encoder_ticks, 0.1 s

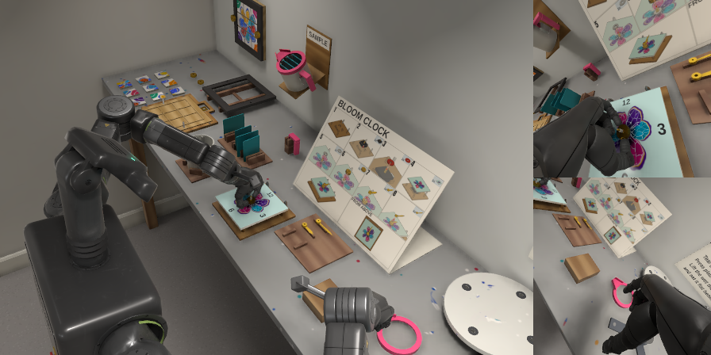R joints 111 76 -89 124 86 -67 26, 436 -266 133, 0 0 -100, 91 42 0, 61, tips 15 -5 125, 15 99 125, 6 43 74, -10 41 65, -21 39 59. L joints 109 58 -107 120 55 -79 92, 495 268 35, 0 -1 -100, -91 -41 1, 14, tips 17 -26 107, 17 -67 108, 7 -43 74, -10 -40 66, -22 -39 59. Torso joints 220. Base. Camera -8 -670 979, 40 67 -63, 86 -51 0
3310,2912,1038,3461,3025,1287,2348,61,15,-5,125,15,99,125,6,43,74,-10,41,65,-21,39,59,3284,2709,827,3410,2674,1149,3089,14,17,-26,107,17,-67,108,7,-43,74,-10,-40,66,-22,-39,59,220,0,0,2048

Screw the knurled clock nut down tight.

3310,2912,1038,3461,3025,1287,2348,61,15,-6,124,15,98,125,6,43,74,-10,41,65,-21,39,59,3259,2594,855,3341,2738,930,3389,14,17,-25,107,17,-67,108,7,-44,73,-10,-40,65,-22,-39,60,219,0,0,2048
